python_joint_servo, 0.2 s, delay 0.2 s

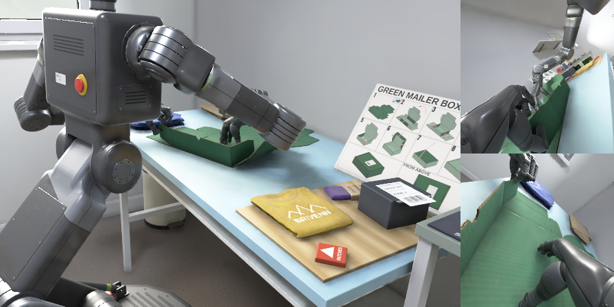R joints 56 29 -68 92 70 -54 -21, 470 -16 775, 3 3 -100, 30 95 4, 96, tips 16 -14 122, 21 105 124, 5 104 125, -13 107 122, -28 104 102. L joints -10 39 1 107 122 -60 -87, 348 186 821, 27 -70 -67, -23 63 -74, 27, tips 16 -18 107, 16 -76 107, 6 -44 74, -10 -41 66, -21 -39 60. Torso joints 262. Base. Camera -557 -943 1253, 70 63 -34, 68 -73 4
right.servo_j([0.981, 0.509, -1.192, 1.601, 1.226, -0.950, -0.370])
right.gripper.move(0.096)
right.move_thumb(0.016, -0.014, 0.122)
right.move_index(0.021, 0.105, 0.124)
right.move_middle(0.005, 0.104, 0.125)
right.move_ring(-0.013, 0.107, 0.122)
right.move_little(-0.028, 0.104, 0.102)
left.servo_j([-0.168, 0.675, 0.025, 1.859, 2.128, -1.054, -1.516])
left.gripper.move(0.027)
left.move_thumb(0.016, -0.018, 0.107)
left.move_index(0.016, -0.076, 0.107)
left.move_middle(0.006, -0.044, 0.074)
left.move_ring(-0.010, -0.041, 0.066)
left.move_little(-0.021, -0.039, 0.060)
torso.move(0.262)
base.move(0.000, 0.000, 0.000)

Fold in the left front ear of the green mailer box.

right.servo_j([0.978, 0.488, -1.217, 1.561, 1.218, -0.972, -0.373])
right.move_thumb(0.015, -0.008, 0.124)
right.move_index(0.021, 0.106, 0.124)
right.move_middle(0.003, 0.111, 0.127)
right.move_ring(-0.012, 0.107, 0.122)
right.move_little(-0.027, 0.104, 0.102)
left.servo_j([0.206, 0.638, -0.220, 1.687, 2.020, -1.126, -1.395])
left.move_index(0.016, -0.076, 0.108)
left.move_ring(-0.010, -0.041, 0.067)
torso.move(0.261)
